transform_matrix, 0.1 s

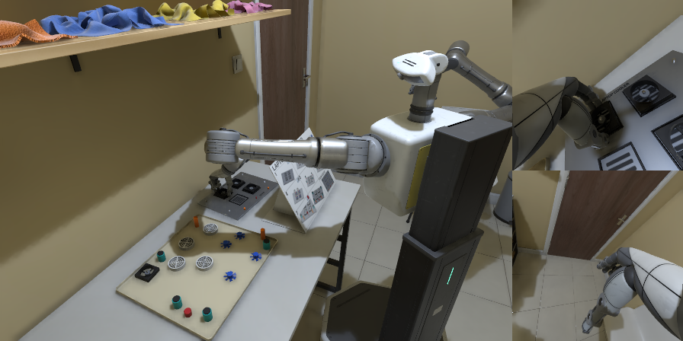R 427 -522 362, 0 0 -100, 100 0 0, 104, tips 9 -10 133, 25 112 135, 7 113 135, -11 113 131. L 628 470 30, 0 0 -100, -87 -49 0, 58, tips 12 -13 134, 26 -86 135, 7 -87 135, -11 -47 60. Base. Camera -539 856 819, 78 -38 -49, -46 -89 -5
right matrix: 0.000 1.000 -0.002 0.427 1.000 0.000 0.001 -0.522 0.001 -0.002 -1.000 0.362; gripper: 0.104; thumb: 0.009 -0.010 0.133; index: 0.025 0.112 0.135; middle: 0.007 0.113 0.135; ring: -0.011 0.113 0.131
left matrix: 0.489 -0.872 0.004 0.628 -0.872 -0.489 -0.003 0.470 0.005 -0.002 -1.000 0.030; gripper: 0.058; thumb: 0.012 -0.013 0.134; index: 0.026 -0.086 0.135; middle: 0.007 -0.087 0.135; ring: -0.011 -0.047 0.060
base: 0.000 0.000 0.000

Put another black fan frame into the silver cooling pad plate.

right matrix: 0.000 1.000 -0.001 0.427 1.000 0.000 0.001 -0.522 0.001 -0.001 -1.000 0.362
left matrix: 0.489 -0.872 0.003 0.627 -0.872 -0.489 -0.004 0.471 0.005 -0.001 -1.000 0.042; gripper: 0.068; thumb: 0.011 -0.007 0.134; index: 0.026 -0.093 0.135; middle: 0.007 -0.094 0.135; ring: -0.011 -0.045 0.065
